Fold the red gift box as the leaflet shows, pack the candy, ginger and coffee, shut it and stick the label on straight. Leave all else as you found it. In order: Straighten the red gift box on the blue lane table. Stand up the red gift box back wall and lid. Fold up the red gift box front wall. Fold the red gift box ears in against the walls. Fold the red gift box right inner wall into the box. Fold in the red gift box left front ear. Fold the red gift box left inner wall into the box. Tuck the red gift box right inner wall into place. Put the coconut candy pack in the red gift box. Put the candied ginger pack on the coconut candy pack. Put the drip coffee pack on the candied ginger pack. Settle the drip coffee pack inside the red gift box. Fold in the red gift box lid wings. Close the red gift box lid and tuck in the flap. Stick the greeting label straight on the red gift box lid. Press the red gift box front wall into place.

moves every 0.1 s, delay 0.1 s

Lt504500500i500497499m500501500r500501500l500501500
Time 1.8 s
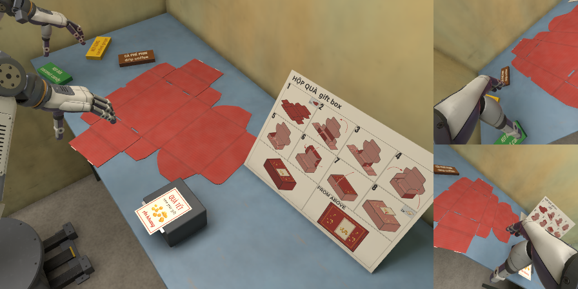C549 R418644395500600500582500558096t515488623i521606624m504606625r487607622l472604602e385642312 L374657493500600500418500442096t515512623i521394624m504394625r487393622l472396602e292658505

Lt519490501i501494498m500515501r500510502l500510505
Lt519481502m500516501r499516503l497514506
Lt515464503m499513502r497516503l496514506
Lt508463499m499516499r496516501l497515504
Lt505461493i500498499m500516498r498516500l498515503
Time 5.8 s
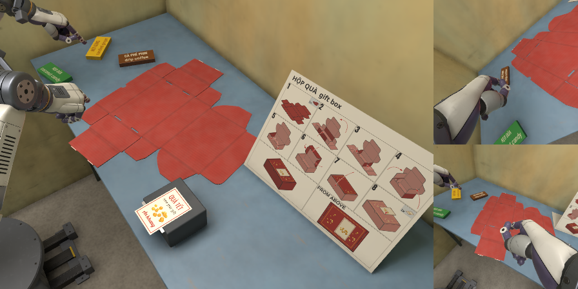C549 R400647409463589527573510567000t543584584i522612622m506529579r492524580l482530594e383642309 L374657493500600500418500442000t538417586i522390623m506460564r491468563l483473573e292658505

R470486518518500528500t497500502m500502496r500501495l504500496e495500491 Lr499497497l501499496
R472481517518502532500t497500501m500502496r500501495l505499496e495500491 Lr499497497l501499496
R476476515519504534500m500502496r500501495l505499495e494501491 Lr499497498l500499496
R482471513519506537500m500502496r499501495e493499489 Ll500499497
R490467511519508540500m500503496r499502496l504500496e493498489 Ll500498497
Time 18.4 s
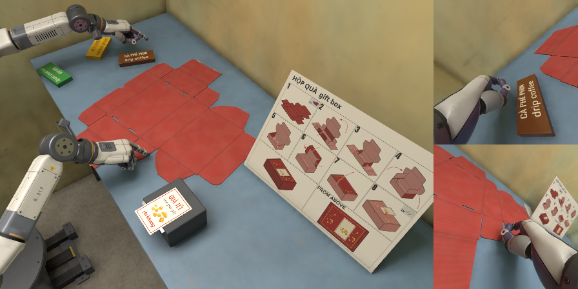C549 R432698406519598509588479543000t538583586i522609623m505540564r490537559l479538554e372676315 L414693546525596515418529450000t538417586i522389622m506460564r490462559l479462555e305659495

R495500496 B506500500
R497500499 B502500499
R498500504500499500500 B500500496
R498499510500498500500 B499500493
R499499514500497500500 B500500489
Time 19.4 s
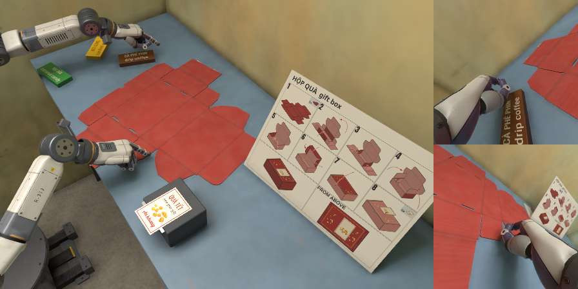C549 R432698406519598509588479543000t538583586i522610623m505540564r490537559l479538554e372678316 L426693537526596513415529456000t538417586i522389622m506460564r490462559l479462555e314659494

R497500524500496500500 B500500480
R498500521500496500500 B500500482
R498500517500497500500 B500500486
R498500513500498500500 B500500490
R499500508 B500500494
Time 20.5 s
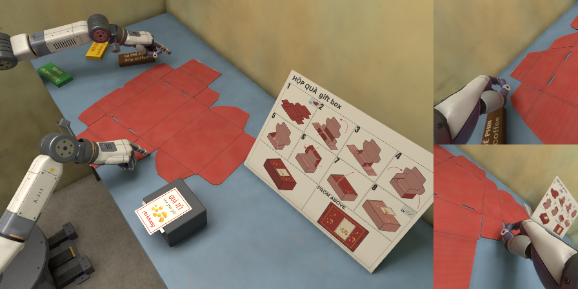C549 R432698406518598509588480543000t538583586i522610623m505540564r490537559l479538554e369681318 L436693525527596511412529462000t538417586i522389622m506460564r490462559l479462555e322659490

hold
Le503504492
hold
hold
hold
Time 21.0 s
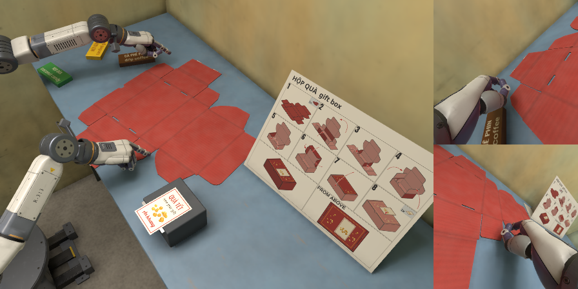C549 R432698406518598509588480543000t538583586i522610623m505540564r490537559l479538554e369681318 L436693525527596511412529462000t538417586i522389622m506460564r490462559l479462555e323660487

hold
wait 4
R500504502 L500508501505500503500
R500508503 L500515501511500505500
R500511502 L501521501514500507500
R501510502 L501520501513499507500
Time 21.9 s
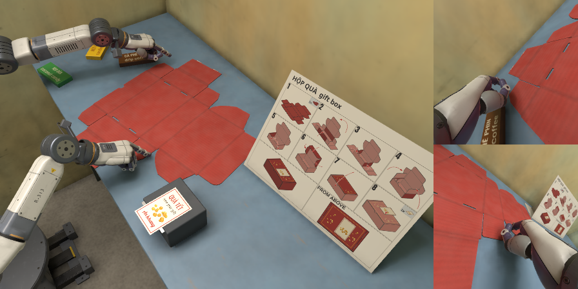C549 R432700406518598509588480543000t538583586i522610623m505540564r490537559l479538554e369681318 L436696526522595520411528465000t538417586i522389622m506460564r490462559l479462555e324660486

R503507505 L500517501508499504500
R504504509i500502499 L499514499
R506503511i500502499 L496510497501500500500
R506502511i501504498 L492505492
R504502504499498500500i502506497 L485502491500500502500
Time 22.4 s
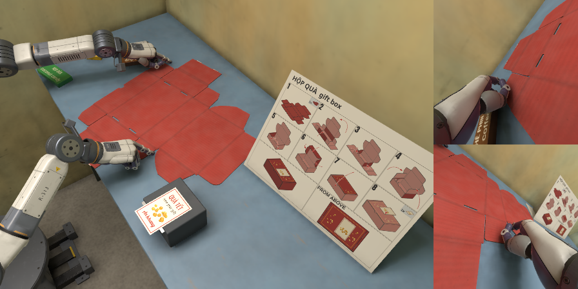C549 R434702410519598509588479543000t538583586i521612622m505540564r490537559l479538554e369683321 L435703525518594529410528467000t538417586i521387621m506460564r490462559l479462555e325661483

R500502496500497500500i503506497 L478501490499500502500i501503502
R497502491i503506497 L471500490499500502500i501506503
R496501490500500501500 L466500487499500502500i502508503
R496500491i501501499 L462501485499500503500i502509504
R497500490499501500500i500497502 L459501484498499503500i503508503
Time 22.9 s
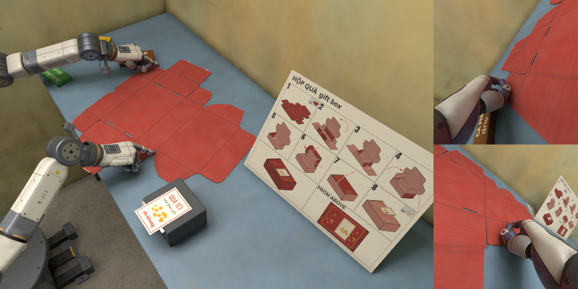C549 R433702407519598510587479544000t538583586i523618619m505540564r490537559l479538554e368682319 L422702520516594529409526466000t538417586i521389622m506460564r490462559l479462555e313676488

R497501490500502500500 L457502483496499503500i503507503
R498501491 L456502482494500502500i502505502
R500501492500502501500 L456503481493500501500
R501501493 L457503481493500501500i499502501e465519507
R502501496499501500500 L458503481493500501500i498500500
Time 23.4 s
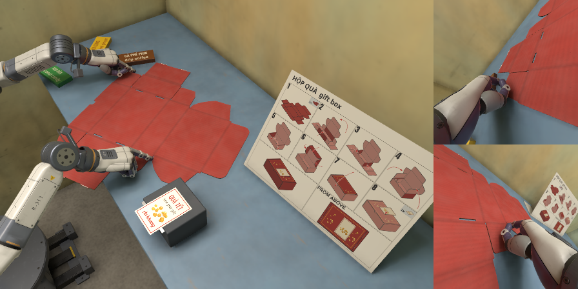C549 R432702403519598510588479542000t538583586i523615620m505540564r490537559l479538554e367682315 L401702511516596523410524464000t538417586i523391623m506460564r490462559l479462555e296689491

R504501497 L460503481493501500500i497497499
R506501500 L463503482493501500500i498497499
R507501501 L465503483494501499500i499498499
R507501503 L468502484494501499500i501498499
R507501504 L471501485494501499500i503503501
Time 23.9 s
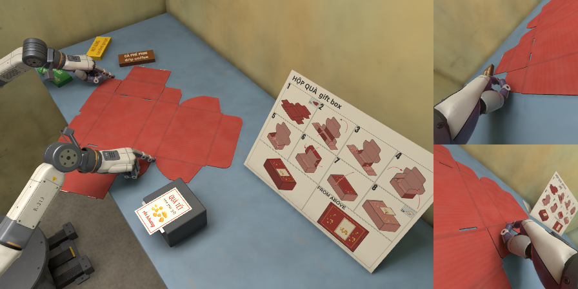C549 R434702402519598509588479541000t538583586i523615620m505540564r490537559l479538554e367682315 L383702502518597513410522462000t538417586i520385620m506460564r490462559l479462555e279696492

R506501505 L476501487i505507503
R506501505 L479501488i505510504
R505501504 L482501489i505507503
R504501504 L485502490499501501500i503507503
L490502494i499506503
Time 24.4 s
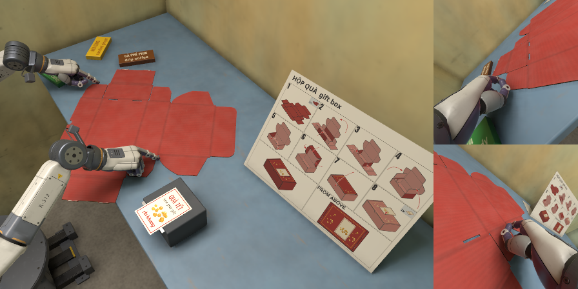C549 R437702404519598509589479541000t538583586i522615620m505540564r490537559l479538554e368682318 L372702496520598509410522462000t538417586i525389622m506460564r490462559l479462555e268700491

Li496506503
Li494506502
Li493505502
Li494502500
L498504503i497498499e501503493
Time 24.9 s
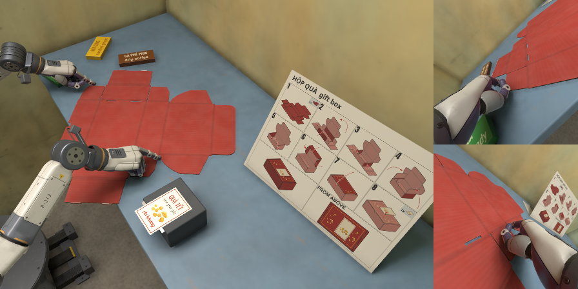C549 R438703404519598509589478541000t538583586i522616620m505540564r490537559l479538554e369682319 L371702494520598508410522463000t538417586i519391623m506460564r490462559l479462555e267700491

Li501496498e505511479
Li506496499e510517466
Li510498500e513518460
R501501500 Li510499500e515515458
Li508502501e517513457
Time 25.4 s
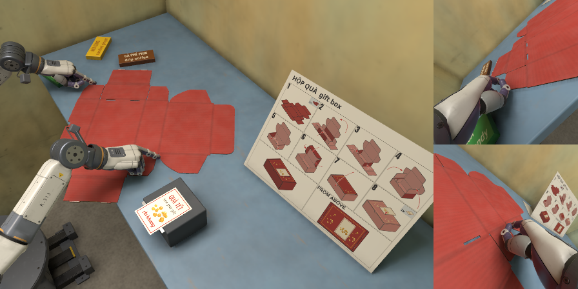C549 R437702405519598509589479541000t538583586i523615620m505540564r490537559l479538554e369682319 L370702494520598508410521463000t538417586i524386621m506460564r490462559l479462555e269706480

Li504505502e518510458
Li498508503e518507459
Li493510504e513504471
Li490510504
Li491506502
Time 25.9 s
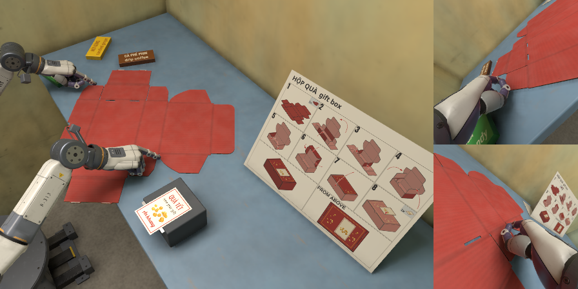C549 R437702404519598509589479541000t538583586i523616620m505540564r490537559l479538554e369682319 L370702494520598508410521462000t538417586i523388622m506460564r490462559l479462555e277710461

Li492508502
Li496505501
Li501502501
L506498503i507494498e505497511
L519487506500501501500i510493498e514488533
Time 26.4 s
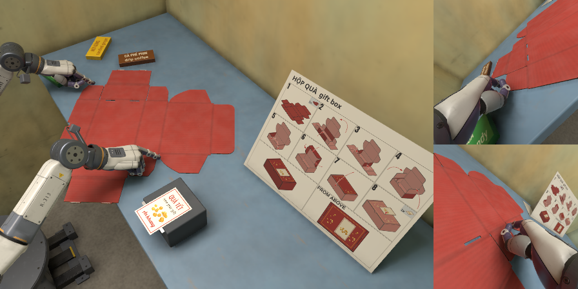C549 R437702404519598509589479541000t538583586i522616620m505540564r490537559l479538554e369682319 L370702494520598508410522463000t538417586i517392623m506460564r490462559l479462555e277710460

L536481507500502501500i510494497e524479550
L551485506500502501500i504497499e530471552
L558495504499503500500i498501500e532468545
L561499503500503500500i496502501e534467532
L562500503500503499500i496502501e538468520
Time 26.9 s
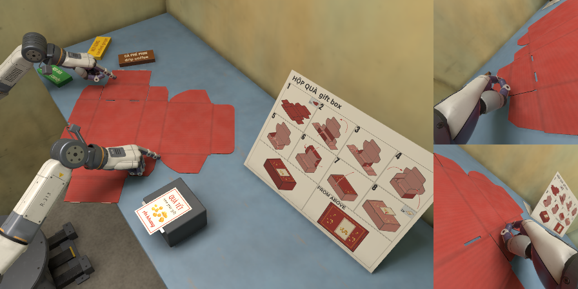C549 R437702405519598509589479541000t538583586i522615620m505540564r490537559l479538554e369682319 L391697497519598507408520466000t538417586i525387621m506460564r490462559l479462555e288700480

L563500501500503499500i498501501e540463517
L562503501500504499500e539461514
L558506502500503499500e536461510
L546511502e529471502
L526514501500501498500
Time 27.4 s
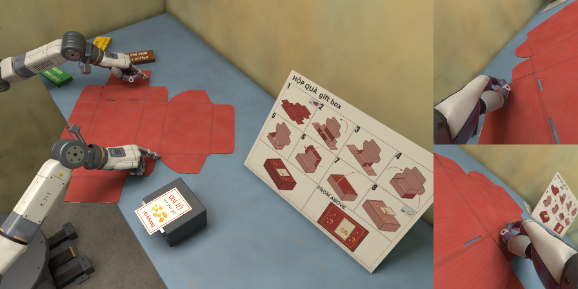C549 R437702405520598509589479541000t538583586i522615620m505540564r490537559l479538554e369682319 L420698498519598506406520471000t538417586i522390622m506460564r490462559l479462555e308681488

R501501500 L506514497
R502502500 L491508491
R503502501 L484503489i500499499
R504502503 L483503492
R504502505500499501500 L483502497500501501500i501498499
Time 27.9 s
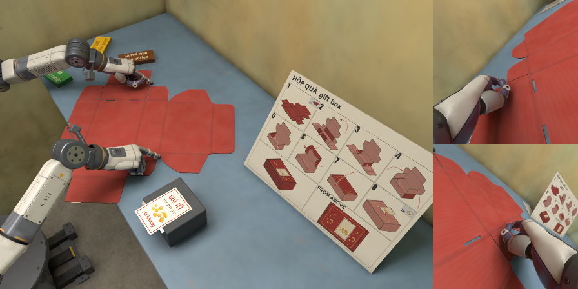C549 R438702405520598509588478541000t538583586i523615620m505540564r490537559l479538554e369682319 L420702495521598506407522472000t538417586i521389622m506460564r490462559l479462555e308681488

R504502506 L481502500i502494497e485512501
R504502507 L477502499499500501500i502493497
R505502508499499501500 L474502497i502494497
R504502509 L471501496500499500500
R503501509499498501500 L470500495i501505502
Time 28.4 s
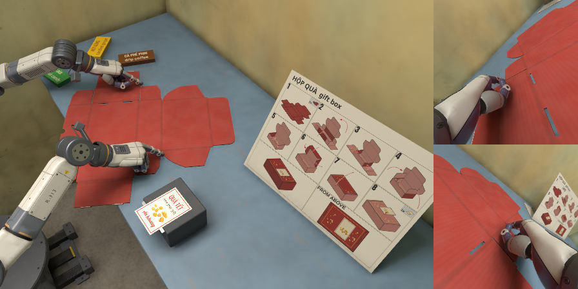C549 R440702408519598509588479542000t538583586i522616620m505540564r490537559l479538554e370682322 L409702494520598506407521471000t538417586i523381618m506460564r490462559l479462555e300688489

R503501509 L468500494500499501500i499513506
R502502510500498500500 L467500492i498511505
R500502511500498500500 L465502492i498507503
R499502512 L464503491i499505502
R498501513499498501500 L465503491
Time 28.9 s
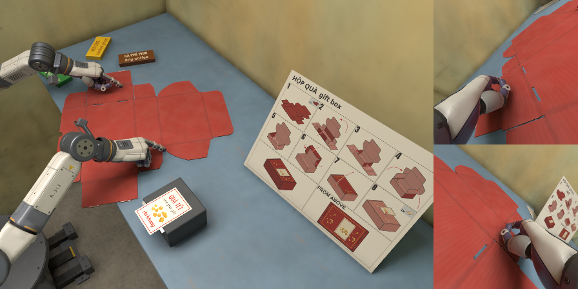C549 R441703412519598510587478545000t538583586i522616620m505540564r490537559l479538554e371682326 L393702490521598507407522471000t538417586i522387621m506460564r490462559l479462555e287694491

R497501513499497501500 L467503491
R496501513500496501500 L469503491
R495502512500497500500 L471503492
R495501511500498500500 L475503493
R495501510499498500500 L478503494
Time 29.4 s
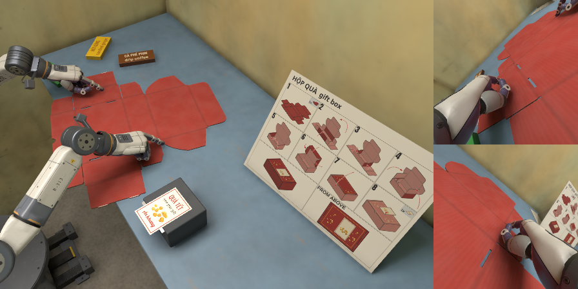C549 R439703418519598511585478548000t538583586i521616620m505540564r490537559l479538554e372682330 L377702486521598507407522470000t538417586i521386621m506460564r490462559l479462555e273698492

R496501509499498501500 L484503495
hold
L494503503499499501500
hold
hold
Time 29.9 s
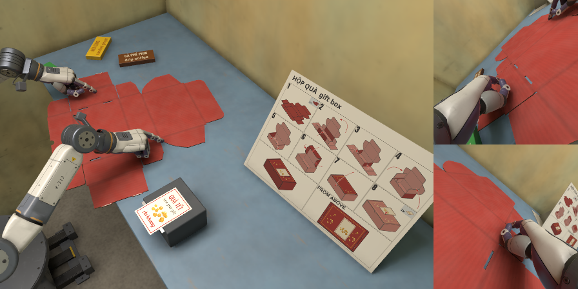C549 R439703420518598511585479549000t538583586i521617619m505540564r490537559l479538554e372683332 L373702483521598507407522470000t538417586i521387621m506460564r490462559l479462555e268699492

hold
hold
Le500502497
Le502510484
Le505516470
L500503500e508519462
